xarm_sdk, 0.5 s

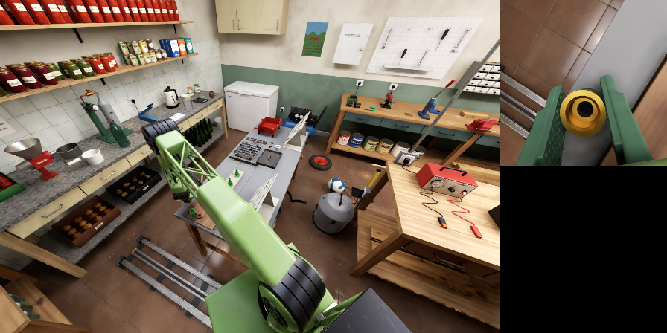R 918 181 12, 47 -9 -88, -18 -98 0, 32. Base. Camera 13 154 1041, 65 -36 -67, -49 -87 0
arm.set_servo_cartesian([917.8, 180.8, 12.3, 179.9, -28.7, -10.3])
arm.set_gripper_position(259)
base.move(0.0, 0.0, 0.0)

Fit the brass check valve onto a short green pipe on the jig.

arm.set_servo_cartesian([917.8, 180.8, 26.2, 179.9, -28.7, -10.3])
arm.set_gripper_position(0)
base.move(0.0, -0.1, 0.0)
